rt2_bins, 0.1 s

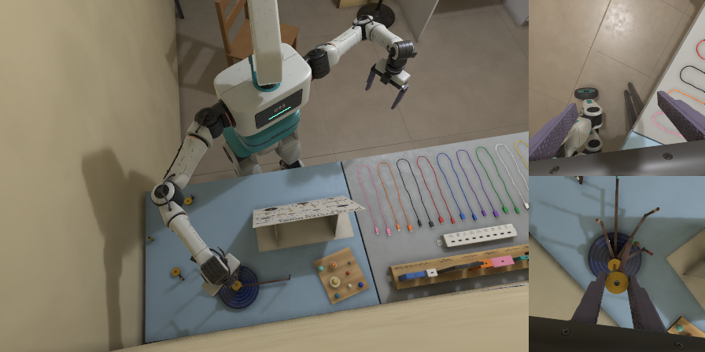R 525 -469 233, -1 1 -100, -31 95 1, 35. L 240 460 266, 0 0 -100, 99 17 0, 128. Base. Camera 728 -380 1395, -37 18 -91, 54 84 -5

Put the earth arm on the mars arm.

0 131 129 124 128 128 129 206 128 128 128 128 128 128 0 128 128 128
